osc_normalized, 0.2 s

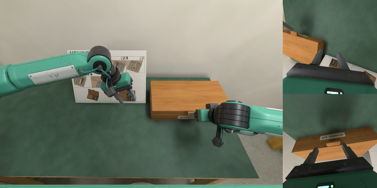R 455 -272 923, 54 -1 -84, 0 100 -1, 82. L 492 59 995, -1 -35 -94, 0 94 -35, 49. Base. Head 0 48. Camera 133 -1 1436, 66 0 -75, 0 -100 0

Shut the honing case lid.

[-0.051, -0.166, 0.216, -0.001, 0.196, -0.014, -0.49, -0.002, 0.000, 0.001, 0.000, 0.000, 0.000, 0.10, 0.000, 0.000, 0.000, 0.000, 0.000]
